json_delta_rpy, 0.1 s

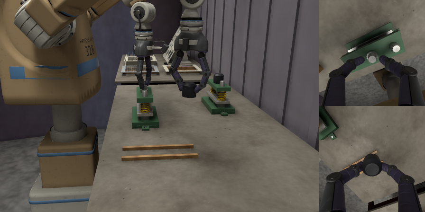R 384 -229 172, -1 0 -100, 82 -57 -1, 27, tips 0 -22 145, 0 21 145. L 275 1 134, 0 0 -100, -42 -91 0, 30, tips 0 23 146, 0 -23 146. Base. Camera 214 -995 360, 11 95 -30, 99 -11 0

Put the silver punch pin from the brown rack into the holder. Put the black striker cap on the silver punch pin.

{"right": {"position": {"x": -3.3, "y": 6.7, "z": 0.2}, "rotation": {"roll": 0.0, "pitch": 0.0, "yaw": 0.8}, "grip": 0.09}, "left": {"position": {"x": -0.6, "y": 1.8, "z": 12.6}, "rotation": {"roll": -0.1, "pitch": 0.0, "yaw": 2.0}}}
